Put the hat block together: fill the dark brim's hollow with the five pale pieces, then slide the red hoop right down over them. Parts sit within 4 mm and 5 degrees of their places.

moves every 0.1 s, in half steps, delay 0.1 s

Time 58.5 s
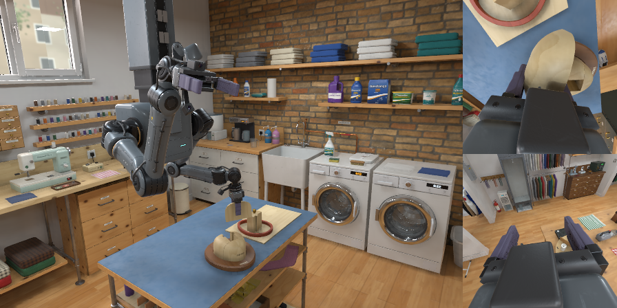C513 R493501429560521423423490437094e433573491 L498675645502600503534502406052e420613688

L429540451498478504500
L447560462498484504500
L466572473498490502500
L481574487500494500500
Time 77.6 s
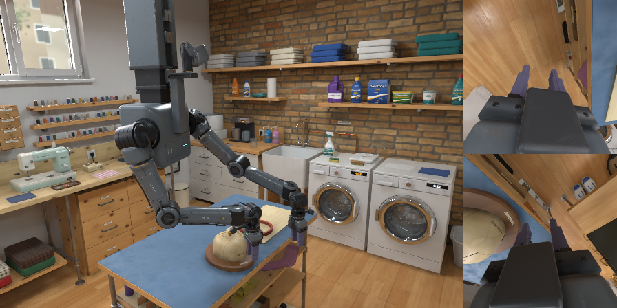C513 R522693572500600500538500408040e436628547 L576693603500600500459500591041e506606644

B511494577
B511493579
B511493581
B511493582
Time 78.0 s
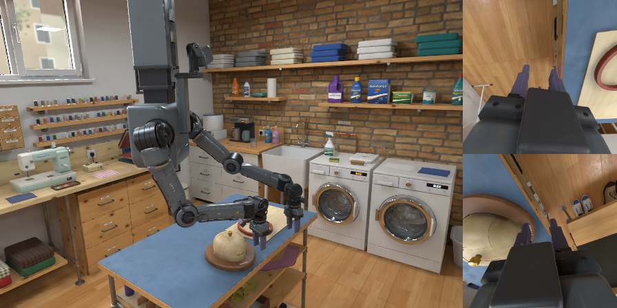C513 R530693594500600500559500420040e453628549 L576693637500600500438500578041e498606659

B511493581
B511493580
B511494578
B510494576
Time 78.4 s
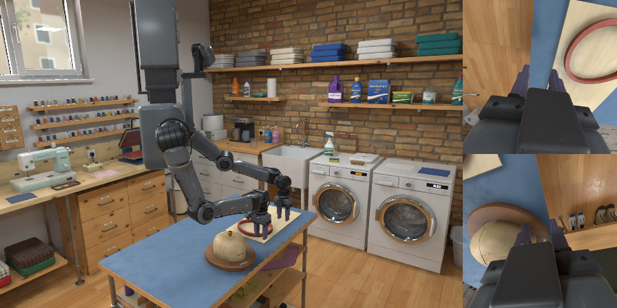C513 R533693618500600500577500437040e470628555 L567693671500600500420500561041e485606673

B510494573
B509494569
B509494565
B508495559
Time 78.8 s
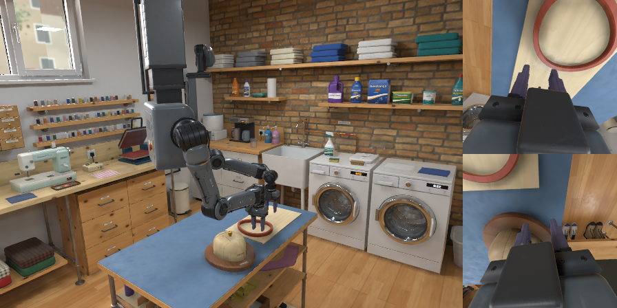C513 R530693638500600500589500455040e482628563 L552693697500600500409500542041e472606682

B507495553
B506496547
B506496540
B505497533
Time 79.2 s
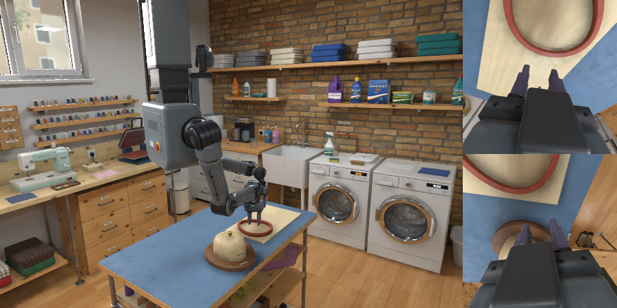C513 R526693652500600500595500469040e490628570 L539693713500600500404500528041e462606687

B503498525
B502499518
B501499510
hold
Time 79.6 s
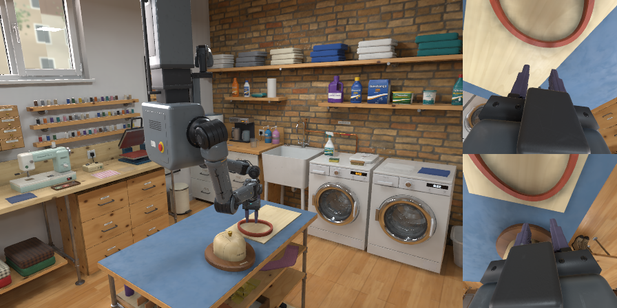C513 R524693657500600500597500474040e492628574 L533693719500600500403500522041e458606688

hold
hold
hold
hold
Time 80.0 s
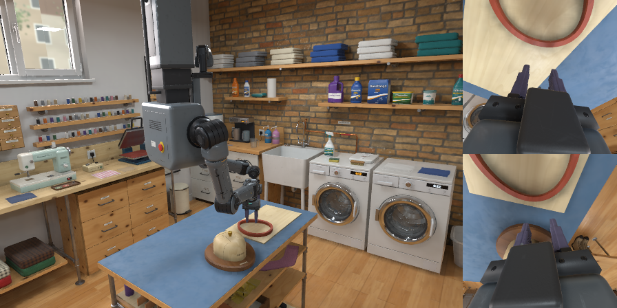C513 R524693657500600500597500474040e492628574 L533693719500600500403500523041e458606688

R500508500e500508500 L500508500e500508500
R500524500e500524500 L500524500e500524500
R500540500e500538500 L500540500e500536500
R500550498e502542500 L500550498e504540500
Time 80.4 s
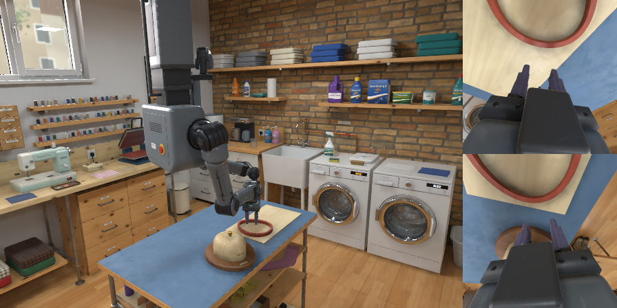C513 R524698657500600500597500474040e492633574 L533698719500600500403500522041e458610688

R500550500e502542500 L500550500e504538500
R500546500e502540500 L500546500e502540500
R500538500e500540500 L500540500e500542500
R500528500e496542500 L500528500e494546500
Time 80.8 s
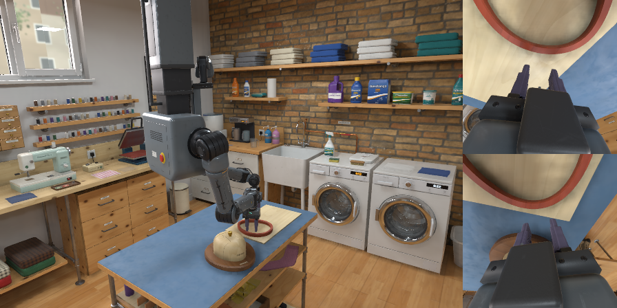C513 R524708657500600500597500474040e493642574 L533709719500600500403500523041e459619688

Re496526500 L500512500e494532500
hold
hold
R502502500
